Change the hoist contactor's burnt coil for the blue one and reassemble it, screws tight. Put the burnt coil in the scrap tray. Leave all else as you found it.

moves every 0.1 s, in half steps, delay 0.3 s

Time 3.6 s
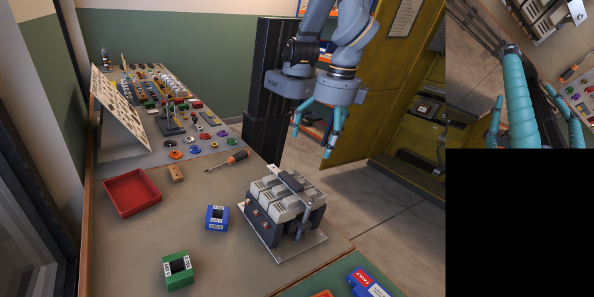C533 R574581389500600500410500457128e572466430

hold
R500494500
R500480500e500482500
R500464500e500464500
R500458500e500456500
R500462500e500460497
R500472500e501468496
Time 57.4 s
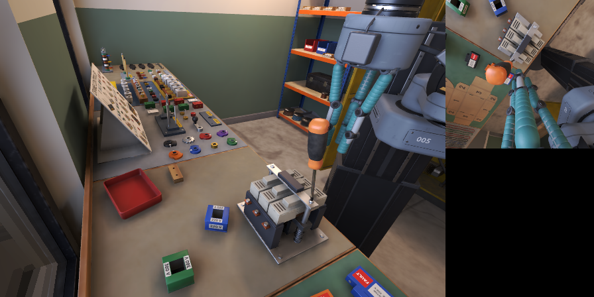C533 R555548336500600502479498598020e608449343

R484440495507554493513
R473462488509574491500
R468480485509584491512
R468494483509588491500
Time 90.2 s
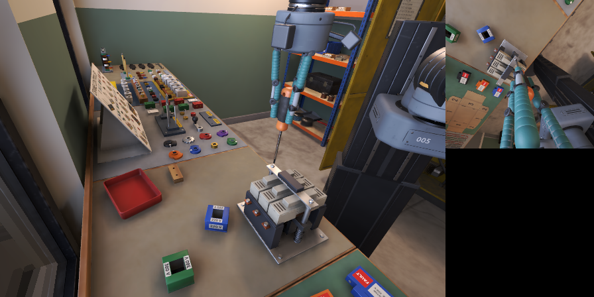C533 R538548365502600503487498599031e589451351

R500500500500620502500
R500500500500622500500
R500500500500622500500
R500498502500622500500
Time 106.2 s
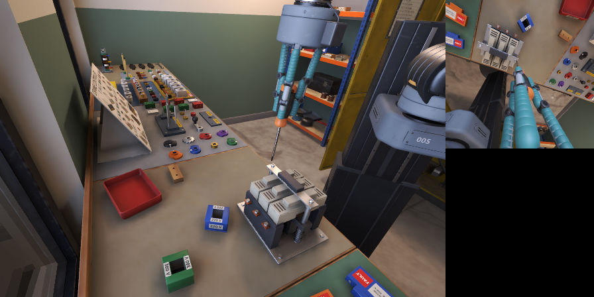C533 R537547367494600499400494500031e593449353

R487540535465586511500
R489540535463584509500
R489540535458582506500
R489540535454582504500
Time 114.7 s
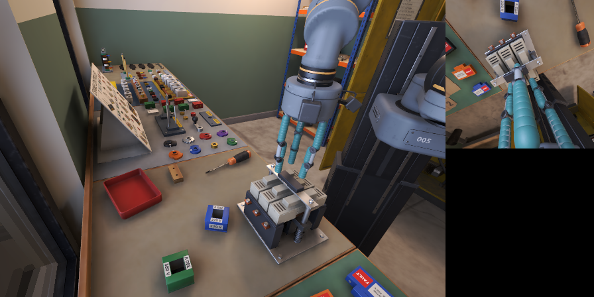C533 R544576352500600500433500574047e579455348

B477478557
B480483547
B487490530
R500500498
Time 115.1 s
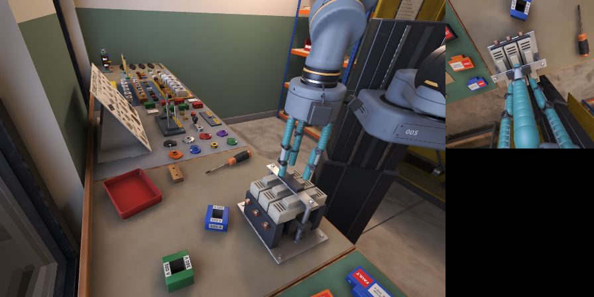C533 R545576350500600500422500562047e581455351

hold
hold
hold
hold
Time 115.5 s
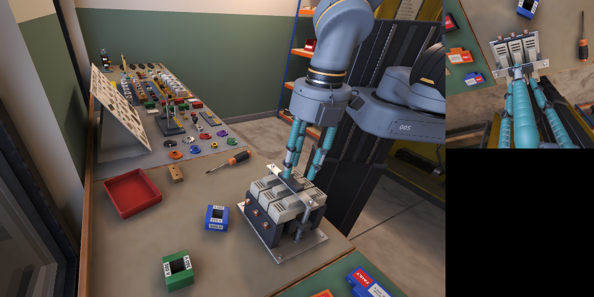C533 R547576350500600500417500556047e583455354

hold
hold
R500500502
R499500506
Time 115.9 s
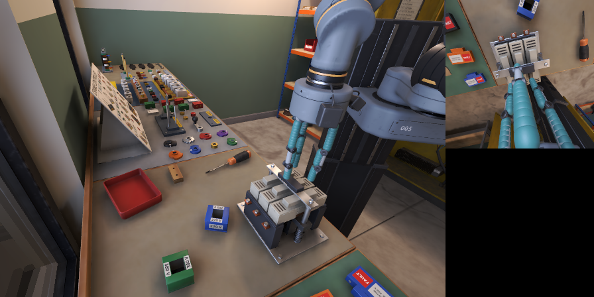C533 R547576349500600500417500556047e583455353

hold
R500500502
hold
hold
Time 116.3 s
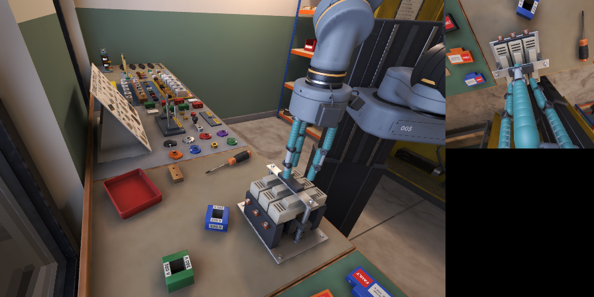C533 R547576350500600500417500556047e582455354

R500520500500502500500
R500540500
R500544500500502500500
R500532500
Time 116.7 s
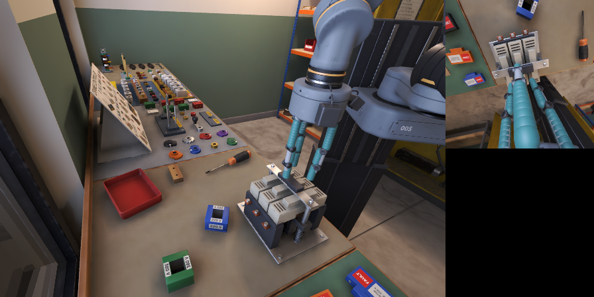C533 R547576350500600500418500557047e582455354

R500516500
hold
R500500500
R500500500500500500475
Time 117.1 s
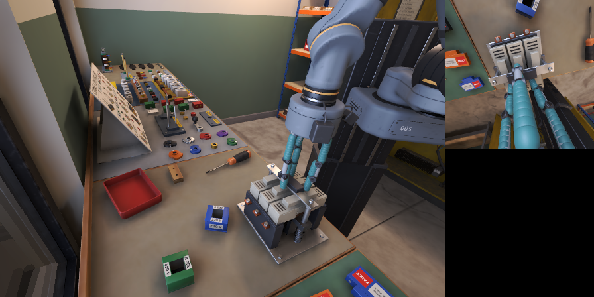C533 R547584350500600500418500558047e576459353

hold
hold
hold
hold
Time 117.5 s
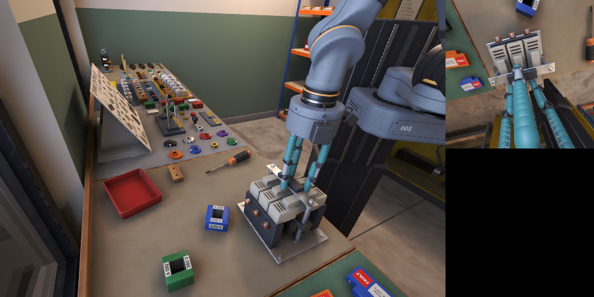C533 R547585350500600500418500558044e576459353

hold
hold
R500492500
R500484500
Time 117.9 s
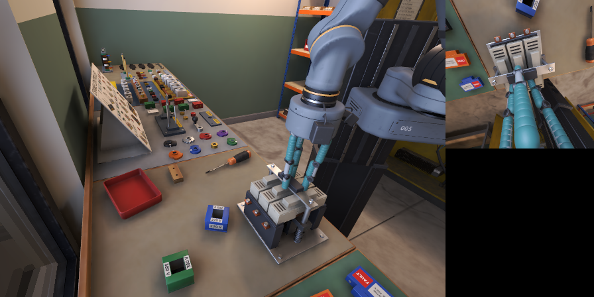C533 R547585350500600500418500558037e576459353

R500486500
hold
hold
hold
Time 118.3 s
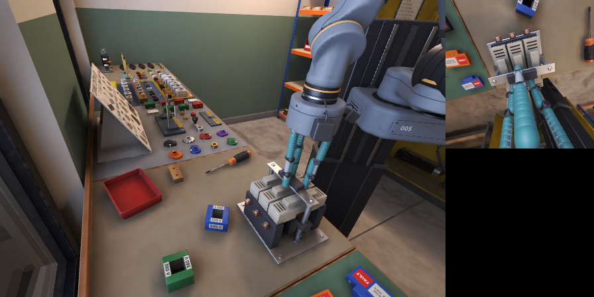C533 R547583350500600500418500558036e577458353

R489492490500492500500
R475484478500482500500
R452488457500464500500
R433498438500450500500
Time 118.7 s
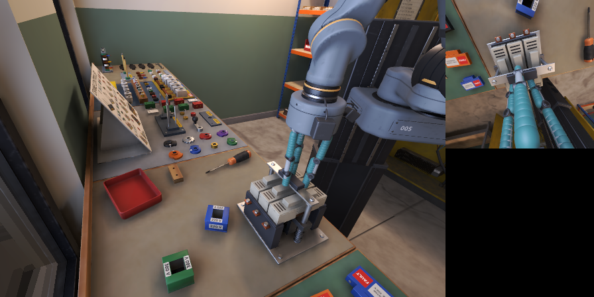C533 R547582350500600500418500557036e577458353

R423502428500442502500
R423504428498442502500
R428508433498444502500
R433516440498450502500
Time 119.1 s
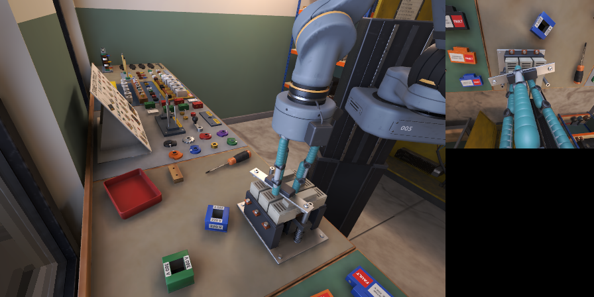C533 R536581339501600501405501531036e573460349

R445532452498460502500
R461548465498472502500
R479564480497484504500
R491576492
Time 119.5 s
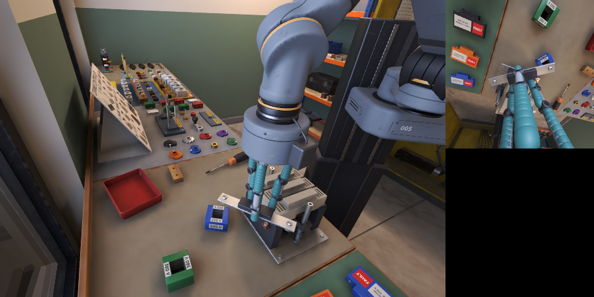C533 R521583326501600501400501492036e561468342

R498584500500498502500
R500586502
R500588500
R500582500
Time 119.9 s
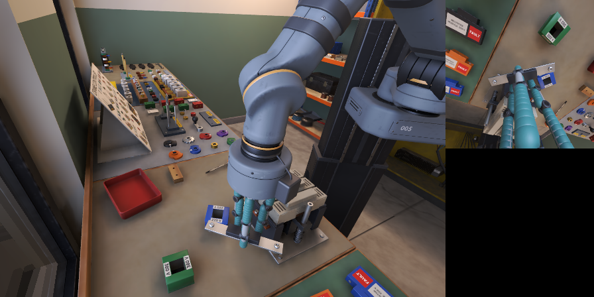C533 R517598322500600500402500482036e553478337

R500556500
R500528502
hold
R502502502
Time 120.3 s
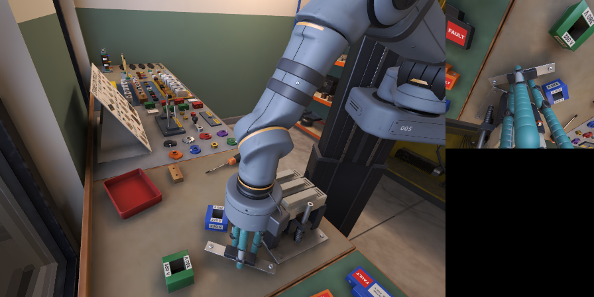C533 R517616322500600501402500481036e546491334

hold
hold
R500504500500500500512
hold
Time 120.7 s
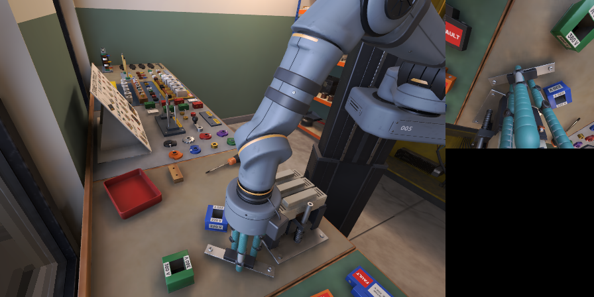C533 R517618322500600500402500481036e545493334

R500502500
hold
hold
hold
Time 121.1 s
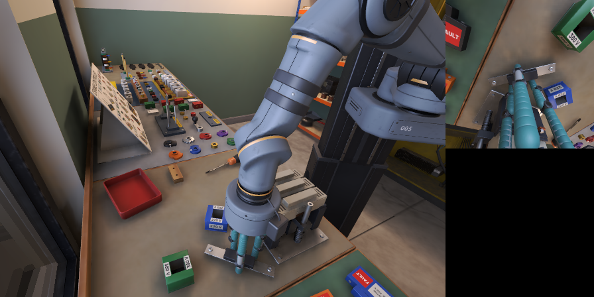C533 R517618322500600500402500481047e545494334

R500488500
R500468500
R500440500
R502414500
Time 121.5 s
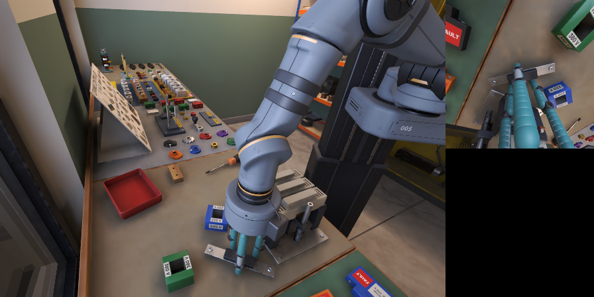C533 R517618322500600500402500481049e545494334

R503402505
R510406514500502498500
R518418527500506498497
R531432544500510498500
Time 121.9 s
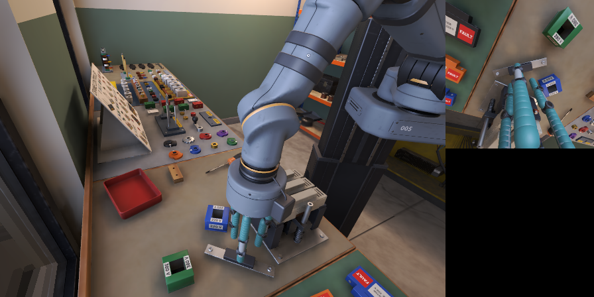C533 R517603322499600500402499481049e549484336

R545446558500512498500
R553458570502514498500
R558464579502516498500
R561466581500516498500
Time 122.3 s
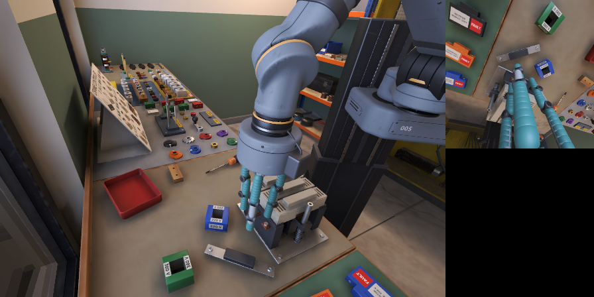C533 R522587329499600499401499486046e558470342

R561468581500516498497
R559470581502516498500
R553482572503516496500
R543500556503512496500
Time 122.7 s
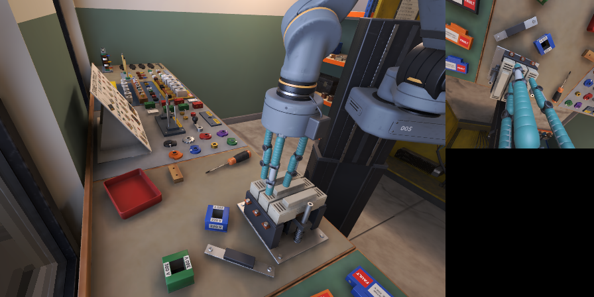C533 R534579345499600499400499498045e569460352

R528518537503508496500
R511530518e486514500
R503528505
R502514498
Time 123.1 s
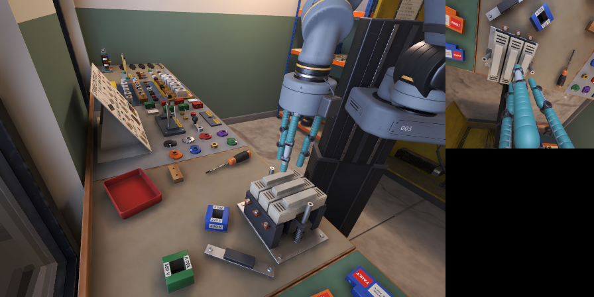C533 R544576359499600499400499507042e578454359

hold
hold
R498520500
R498538500498500502500
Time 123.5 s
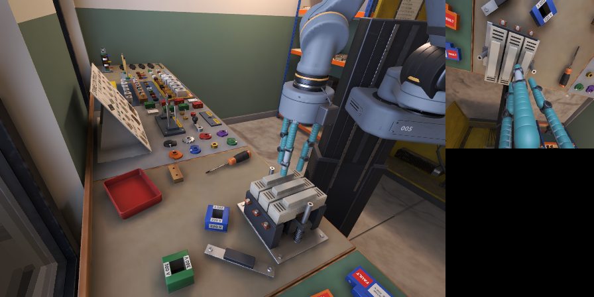C533 R545580360500600500400500508042e575456360

R498538500e475522502
R500526500e488520498
R500514500
R500504500
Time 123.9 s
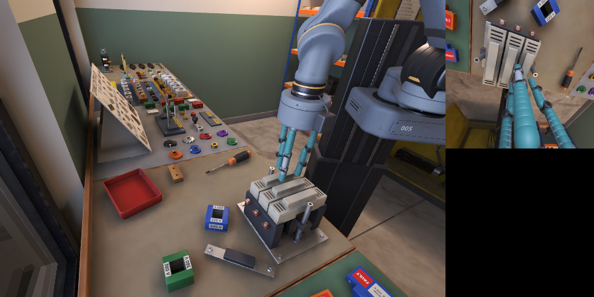C533 R545586360500600499400500508043e572458360

hold
hold
R502500500500500500472
hold
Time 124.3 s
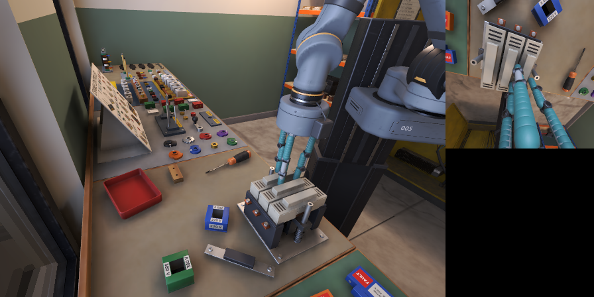C533 R545588360500600499400500508043e570461359

hold
hold
hold
hold
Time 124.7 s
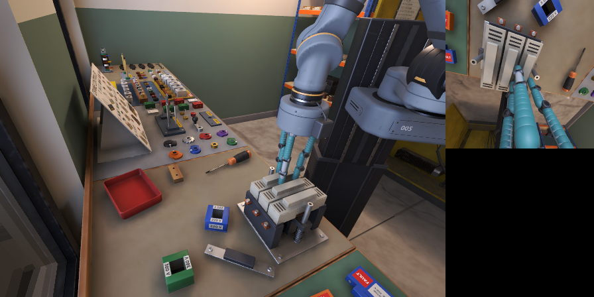C533 R545588360500600499400500508033e570461359

hold
hold
R498488500
R500472500
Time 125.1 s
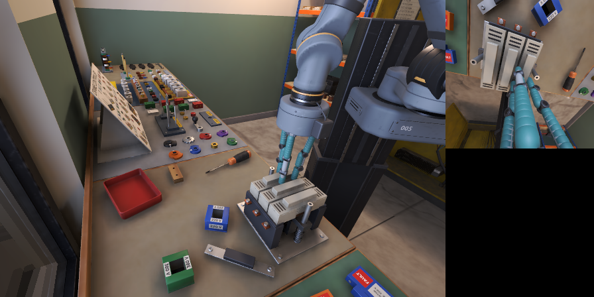C533 R545588360500600499400500508031e570461359

R500438500
R502406500
R499396504502502500500
R499410508502510498500
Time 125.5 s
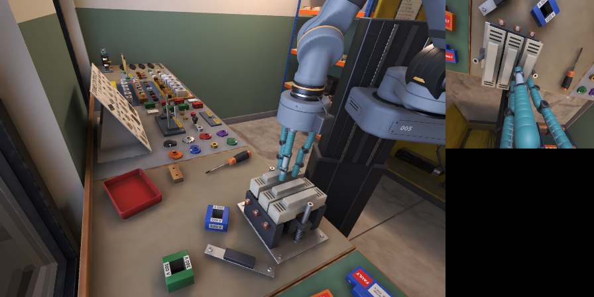C533 R545584360500600499400500508031e572459359

R493460527500536498500
R486514546498562500500
R481552562498580500500
R481566566500588500500
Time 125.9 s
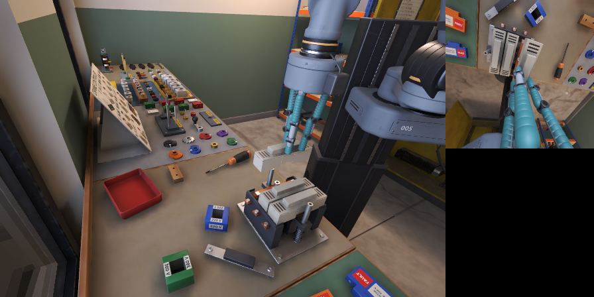C533 R544564361499600500401499514031e588451359

R483570566502590500500
R483570566502592502500
R482570568502592502500
R482570568502590502500
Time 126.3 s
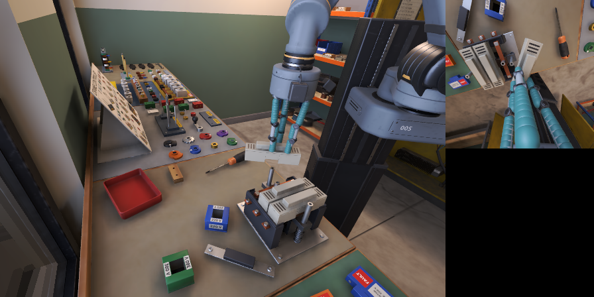C533 R541576374500600499426501568031e578455365

R484572560502578502500
R486574548502564502500
R491580527502538502500
R496580510502514502500
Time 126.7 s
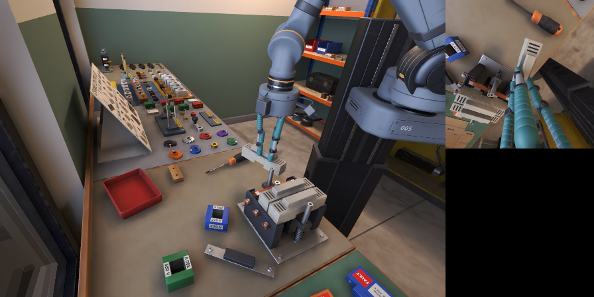C533 R537591388500600500484500599031e564464376

R498558500
R500530498500500500500
R500510500
hold
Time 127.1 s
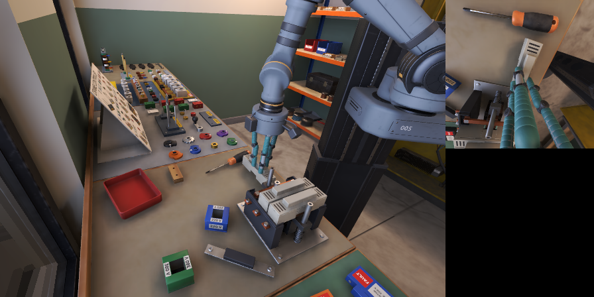C533 R536608393500600501508499600031e553477385

hold
R500502500500500500511
hold
hold
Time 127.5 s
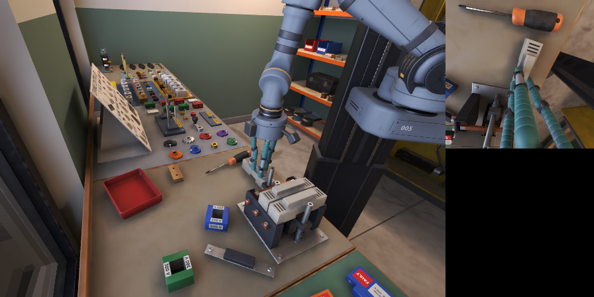C533 R536610393500600501508499600031e551480385

hold
hold
R500500500
R500488500
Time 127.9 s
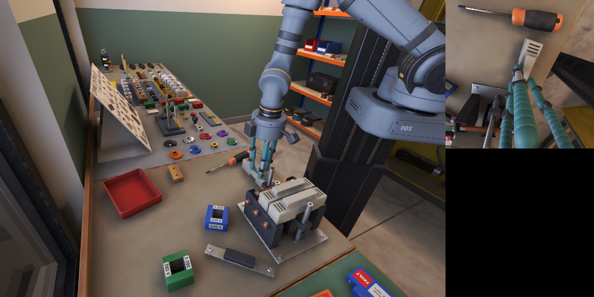C533 R536610393500600501508499600042e551480385

R500468500
R501442496500496500500
R504422490500488500500
R506420475500474500500
R510430455500454498500
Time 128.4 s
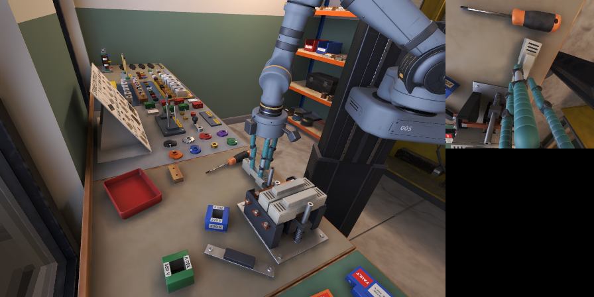C533 R536607393500600501508499600042e553477385

R513446435500436498500
R517460422500422498500
R519466414500412498500
R519466412500410498500
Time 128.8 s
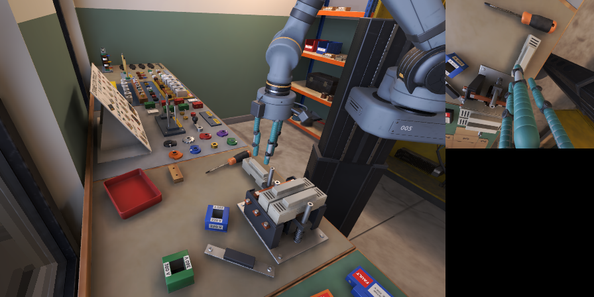C533 R537591388499600501489499599042e563465377

R519466410498410498500
R519468412498412498500
R518474418498416498500
R517484424498424500500
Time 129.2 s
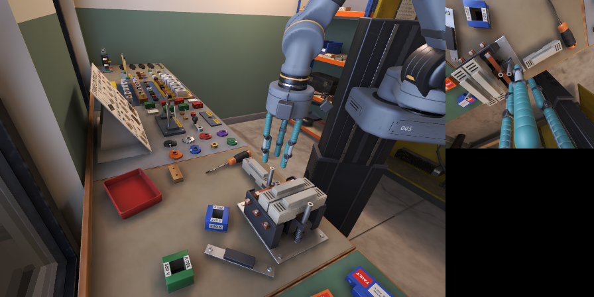C533 R541583370499600501433499574042e571459365

R512498443498444500500
R507518471498470500500
R501522492
R500512500
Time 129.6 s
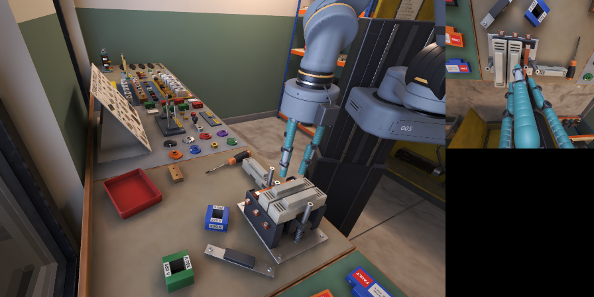C533 R545577353500600500402500521042e579456355

R500502502
R500500500500500500500
hold
R498500500
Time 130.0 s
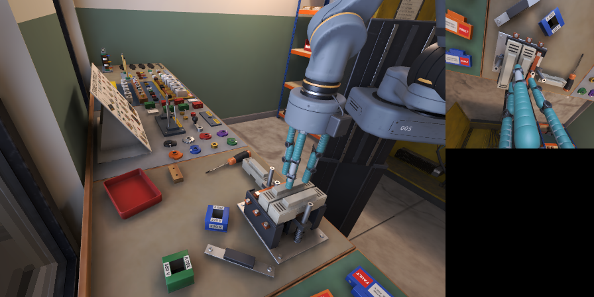C533 R545581349500600500400500508042e577457353

R498510502
R500528502
R500536500
R498532500
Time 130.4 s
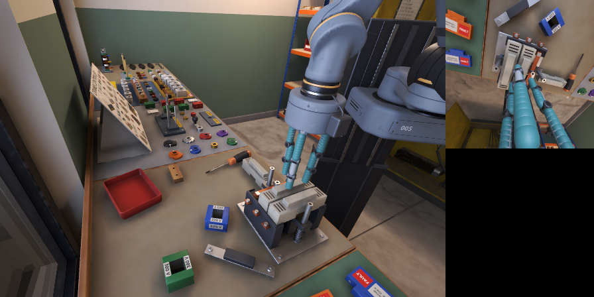C533 R545581349500600500400500508042e577457353

R500520500
hold
hold
R500500500
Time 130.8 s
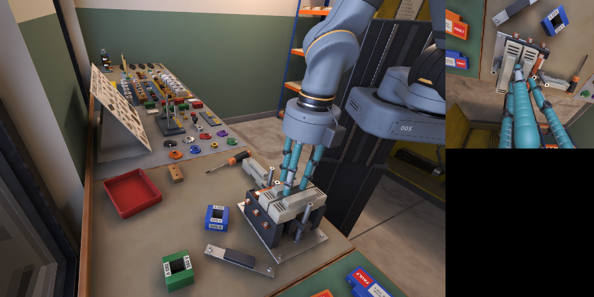C533 R545587349500600500400500508042e572460352

R500500500500500500472
hold
R500500500
hold
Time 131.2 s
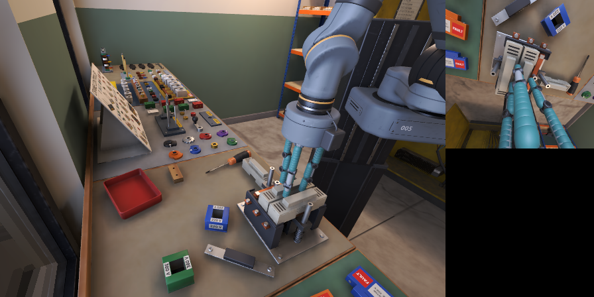C533 R545588349500600500400500508042e571461352

hold
hold
hold
hold
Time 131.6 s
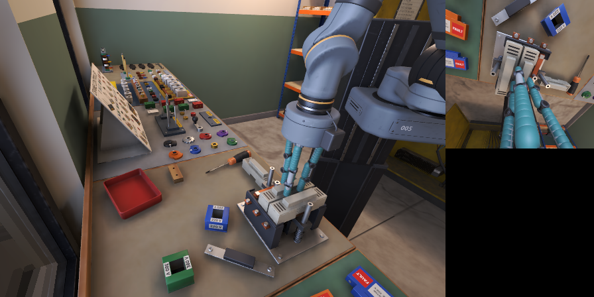C533 R545588349500600500400500508031e571461352

R500488500
R500472500
R500438500
R499410504500502500500
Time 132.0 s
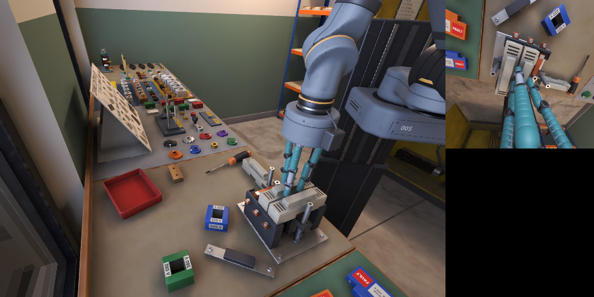C533 R545588349500600500400500508031e571461352

R493410515500514500500
R487430528500528498500
R476460547500550498500
R465484565500568500500
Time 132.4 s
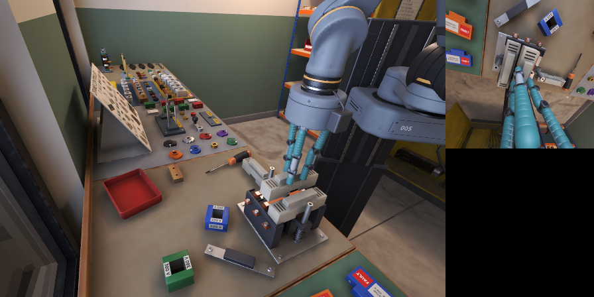C533 R545576349500600500400500508031e581455354

R460506579502580500500
R457516586502588500500
R457520588502592502500
R455520588500592502500
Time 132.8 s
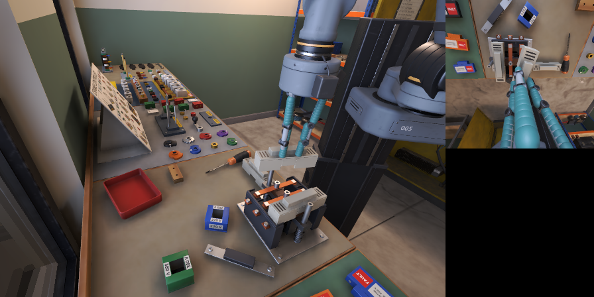C533 R541566358500600500409500541031e584452359

R457522584500586502500
R463528577502580502500
R469540562502564502500
R476552545502548502500
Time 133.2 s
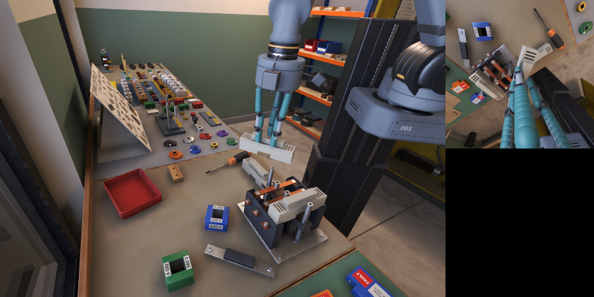C533 R531570377500600500454500589031e573456368

R485566526502530502500e460542522
R494578513502514502500
R497586504502504502500
R500588498
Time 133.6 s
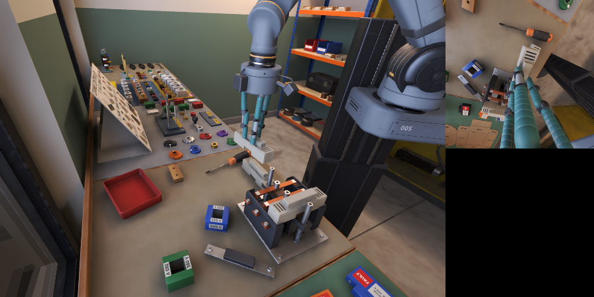C533 R524579390500600500502500600031e562462377

R500590498
R500584498
R500558498
R500528498
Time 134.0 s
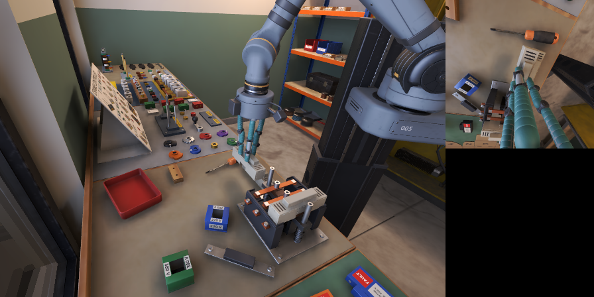C533 R523597392500600501509499600031e553473381

R500508498
hold
hold
R500504498500500500511
